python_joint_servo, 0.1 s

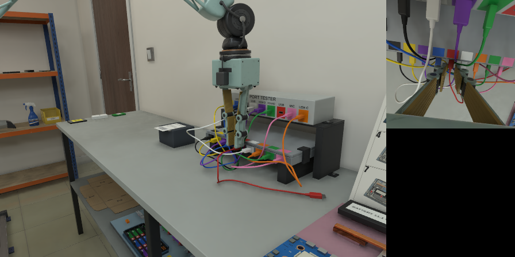R joints 24 43 85 0 52 -24, 828 -354 104, 0 0 -100, 0 -100 0, 22. Torso joints 22. Camera 268 -917 343, 56 79 -25, 81 -59 -4
arm.servo_j([0.417, 0.746, 1.488, -0.001, 0.906, -0.419])
arm.gripper.move(0.022)
torso.move(0.022)

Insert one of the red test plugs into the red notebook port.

arm.servo_j([0.419, 0.704, 1.462, -0.001, 0.976, -0.421])
